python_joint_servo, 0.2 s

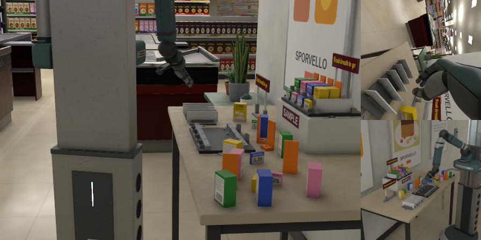R joints 20 50 123 -45 -45, 556 -193 1015, 21 -52 -82, 96 25 9, 14, tips 15 33 124, 21 61 125, 4 61 125. Torso joints 859. Base. Camera -1435 -501 1348, 96 17 -24, 17 -98 1
arm.servo_j([0.346, 0.871, 2.138, -0.788, -0.777])
arm.gripper.move(0.014)
arm.move_thumb(0.015, 0.033, 0.124)
arm.move_index(0.021, 0.061, 0.125)
arm.move_middle(0.004, 0.061, 0.125)
torso.move(0.859)
base.move(0.000, 0.000, 0.000)

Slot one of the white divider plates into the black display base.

arm.servo_j([0.412, 1.002, 2.087, -0.919, -0.928])
arm.gripper.move(0.013)
